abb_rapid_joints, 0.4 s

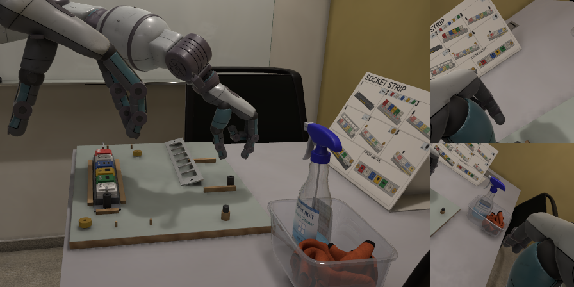R joints 110 70 -40 128 -104 98 -131, 614 -323 314, 0 0 -100, 100 0 0, 119, tips 21 -14 152, 30 130 154, 6 130 155. L joints 137 30 -106 80 70 -58 59, 961 100 115, 0 0 -100, -100 0 0, 19, tips 21 -31 153, 23 -85 155, 9 -54 93. Torso joints 275. Base. Camera 638 -946 487, 24 92 -31, 97 -24 5
T_ROB_R: MoveAbsJ [109.6,70.5,-39.7,128.3,-103.5,98.2,-130.6], vmax, fine, tool0;
T_ROB_R: g_MoveTo 119.0;
T_ROB_R: Set_thumb [21.3,-13.6,151.9];
T_ROB_R: Set_index [29.9,129.6,153.6];
T_ROB_R: Set_middle [5.7,130.3,154.5];
T_ROB_L: MoveAbsJ [137.0,30.0,-106.4,79.9,69.9,-58.3,59.2], vmax, fine, tool0;
T_ROB_L: g_MoveTo 18.5;
T_ROB_L: Set_thumb [21.0,-30.7,153.0];
T_ROB_L: Set_index [22.9,-84.8,154.6];
T_ROB_L: Set_middle [8.7,-54.5,93.0];
Set_torso [274.8];
Set_base [0.0,0.0,0.0];

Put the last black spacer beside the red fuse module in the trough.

T_ROB_R: MoveAbsJ [109.6,70.4,-39.7,128.3,-103.6,98.2,-130.6], vmax, fine, tool0;
T_ROB_R: Set_thumb [21.2,-13.5,151.9];
T_ROB_R: Set_index [30.0,129.5,153.6];
T_ROB_R: Set_middle [5.7,130.2,154.5];
T_ROB_L: MoveAbsJ [136.2,30.1,-106.6,80.1,68.6,-57.7,59.9], vmax, fine, tool0;
T_ROB_L: g_MoveTo 18.8;
T_ROB_L: Set_thumb [21.2,-30.7,153.0];
T_ROB_L: Set_index [22.9,-84.7,154.6];
T_ROB_L: Set_middle [8.6,-54.5,93.2];
Set_base [0.2,0.0,0.0];
